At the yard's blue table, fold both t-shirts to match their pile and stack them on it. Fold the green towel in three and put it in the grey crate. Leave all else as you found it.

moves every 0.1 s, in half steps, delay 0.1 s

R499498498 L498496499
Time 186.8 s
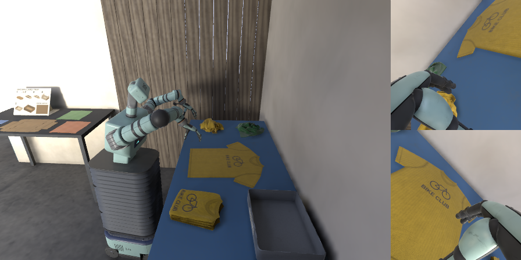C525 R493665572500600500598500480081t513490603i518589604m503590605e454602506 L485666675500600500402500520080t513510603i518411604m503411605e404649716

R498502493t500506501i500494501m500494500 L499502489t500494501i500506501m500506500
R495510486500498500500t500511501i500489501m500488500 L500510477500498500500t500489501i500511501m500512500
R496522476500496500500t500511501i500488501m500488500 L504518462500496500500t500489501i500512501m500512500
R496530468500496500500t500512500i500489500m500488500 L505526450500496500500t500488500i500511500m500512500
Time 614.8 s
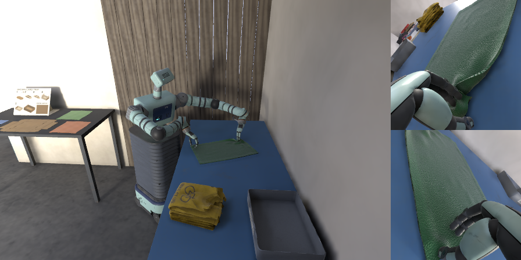C525 R493707628499600501578501438030t513518604i518561605m503561605e437656578 L584707654499600502528498596030t513482604i518439605m503441605e542657726

R489490503 L513496528
R491484504 L516496533m500499500
R495476503 L515496535i500501500
R498466501 L514492533
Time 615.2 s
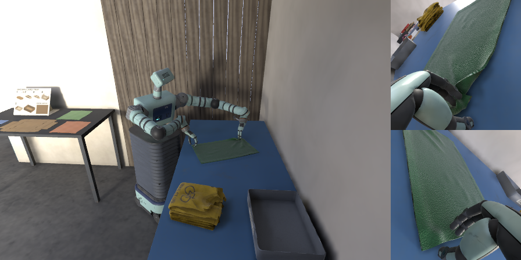C525 R492705629499600501578501438030t513518604i518561605m503561605e437655578 L588707661499600502528499596031t513482604i518438605m503440605e542657728

R499458498 L511486530
R504454485 L502466521
R511456474 L492446512i499502500
R512464472 L488444507
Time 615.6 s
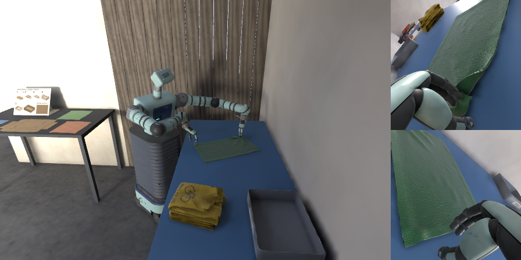C525 R493696627499600501578501438030t513518604i518561605m503561605e437648577 L590702666499600502528499596031t513482604i518438605m503440605e542655731

R509474475 L489452503
R504486486 L491470502i500503500
hold
Lm501499500
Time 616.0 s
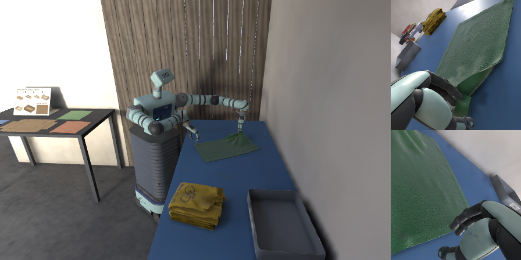C525 R495692623499600501578501438030t513518604i518561605m503561605e435646575 L588694667499600502528498596030t513482604i518439606m503440605e542650734

hold
hold
hold
L497506503i499502499
L500516506
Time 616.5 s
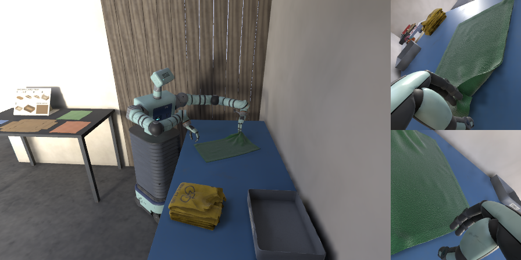C525 R495692623499600501578501438030t513518604i518561605m503561605e435646575 L589694667499600502528498596030t513482604i518440606m504440605e542650734

L502524509
L501530513m500498501e499512498
L499526510i499501500e499508498
L498516506m500497501
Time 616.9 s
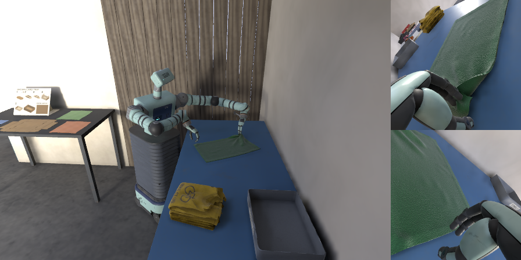C525 R495692623499600501578501438030t513518604i518561605m503561605e435646575 L589701669499600502528498596030t513482604i518440605m504440605e541653734

L497506503
Lm500498501
hold
Li499502499
hold
Li500492500m500504500
Li500482500
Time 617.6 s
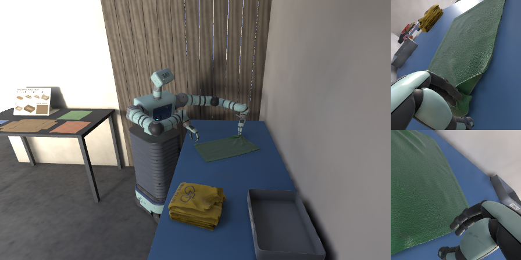C525 R495692623499600501578501438030t513518604i518561605m503561605e435646575 L590703670499600502528498596030t513482604i517439605m503439606e541653734

Li500487501
Li500491501
Li500496500
Li500495500
